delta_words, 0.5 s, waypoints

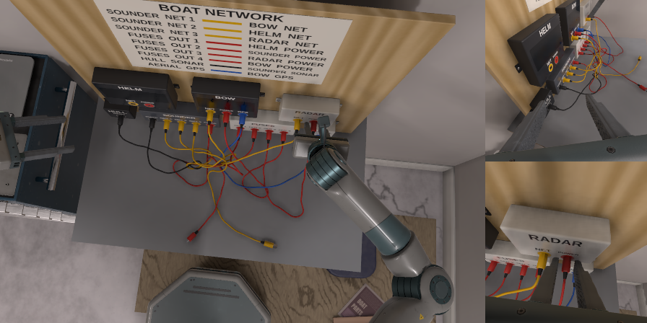R 198 1048 319, 6 80 59, 99 0 -10, 29. L -460 1005 288, 76 58 28, 35 0 -94, 74. Base. Camera 1271, 0 98 21, 100 0 0

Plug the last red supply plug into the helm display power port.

R left 6 up 22 near 20 tipaway 0 L right 1 B500500500
